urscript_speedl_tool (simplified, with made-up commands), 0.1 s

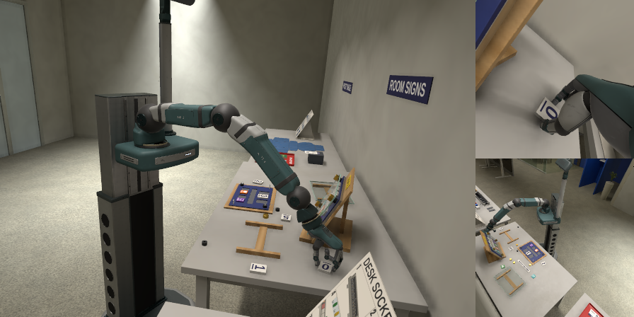R 315 590 862, -2 100 -3, 89 0 -45, 23, tips 16 19 124, 15 70 125, 6 44 67. Base. Camera 606, 1 28 96, 100 -5 0

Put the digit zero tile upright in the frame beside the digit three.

speedl(in_tool([0.008, -0.003, 0.001, -0.13, -0.66, -0.89]), a=5)
rq_move(234)
set_thumb([0.000, 0.000, 0.000])
set_index([0.000, 0.000, 0.000])
set_middle([0.000, 0.000, 0.000])
set_base([0.000, 0.000, 0.00])
